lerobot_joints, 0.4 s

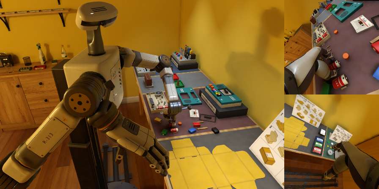R joints -50 70 95 119 93 -98 10, 326 -502 491, 0 0 -100, 100 0 0, 96, tips 15 -12 123, 21 106 124, 4 106 125, -13 107 122, -28 104 102. L joints 65 41 -112 102 -121 96 0, 388 285 31, 0 0 -100, 29 -96 0, 34, tips 15 -22 124, 24 -71 125, 6 -71 125, -10 -41 66, -21 -39 60. Torso joints 820. Base. Camera 408 -871 891, -16 86 -48, 99 16 -5
{"right_j1.pos": -49.9, "right_j2.pos": 70.5, "right_j3.pos": 95.4, "right_j4.pos": 119.3, "right_j5.pos": 93.2, "right_j6.pos": -97.7, "right_j7.pos": 9.9, "right_grip.pos": 100, "right_thumb_x.pos": 14.9, "right_thumb_y.pos": -12.0, "right_thumb_z.pos": 123.1, "right_index_x.pos": 21.1, "right_index_y.pos": 105.6, "right_index_z.pos": 124.2, "right_middle_x.pos": 3.9, "right_middle_y.pos": 106.3, "right_middle_z.pos": 125.3, "right_ring_x.pos": -12.6, "right_ring_y.pos": 106.7, "right_ring_z.pos": 121.6, "right_little_x.pos": -28.1, "right_little_y.pos": 104.4, "right_little_z.pos": 102.2, "left_j1.pos": 64.8, "left_j2.pos": 40.9, "left_j3.pos": -111.7, "left_j4.pos": 101.8, "left_j5.pos": -120.6, "left_j6.pos": 96.0, "left_j7.pos": 0.2, "left_grip.pos": 35, "left_thumb_x.pos": 15.2, "left_thumb_y.pos": -22.4, "left_thumb_z.pos": 124.4, "left_index_x.pos": 23.7, "left_index_y.pos": -71.3, "left_index_z.pos": 125.4, "left_middle_x.pos": 6.0, "left_middle_y.pos": -71.5, "left_middle_z.pos": 125.2, "left_ring_x.pos": -10.1, "left_ring_y.pos": -40.5, "left_ring_z.pos": 66.0, "left_little_x.pos": -21.0, "left_little_y.pos": -39.3, "left_little_z.pos": 59.7, "t1.pos": 820.2, "forward.pos": 0.0, "left.pos": 0.0, "turn_left.pos": 0.0}

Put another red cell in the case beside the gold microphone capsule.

{"right_j1.pos": -49.9, "right_j2.pos": 70.5, "right_j3.pos": 95.3, "right_j4.pos": 119.3, "right_j5.pos": 93.2, "right_j6.pos": -97.7, "right_j7.pos": 9.9, "right_grip.pos": 100, "right_thumb_x.pos": 14.9, "right_thumb_y.pos": -12.0, "right_thumb_z.pos": 123.1, "right_index_x.pos": 21.1, "right_index_y.pos": 105.6, "right_index_z.pos": 124.3, "right_middle_x.pos": 3.9, "right_middle_y.pos": 106.3, "right_middle_z.pos": 125.3, "right_ring_x.pos": -12.6, "right_ring_y.pos": 106.7, "right_ring_z.pos": 121.6, "right_little_x.pos": -28.1, "right_little_y.pos": 104.4, "right_little_z.pos": 102.2, "left_j1.pos": 64.0, "left_j2.pos": 40.2, "left_j3.pos": -111.9, "left_j4.pos": 100.4, "left_j5.pos": -121.1, "left_j6.pos": 95.1, "left_j7.pos": 0.1, "left_grip.pos": 25, "left_thumb_x.pos": 15.2, "left_thumb_y.pos": -27.4, "left_thumb_z.pos": 124.4, "left_index_x.pos": 23.7, "left_index_y.pos": -66.3, "left_index_z.pos": 125.4, "left_middle_x.pos": 6.0, "left_middle_y.pos": -66.4, "left_middle_z.pos": 125.2, "left_ring_x.pos": -10.2, "left_ring_y.pos": -40.6, "left_ring_z.pos": 65.8, "left_little_x.pos": -20.7, "left_little_y.pos": -39.3, "left_little_z.pos": 59.9, "t1.pos": 820.2, "forward.pos": 0.0, "left.pos": -0.1, "turn_left.pos": 0.0}
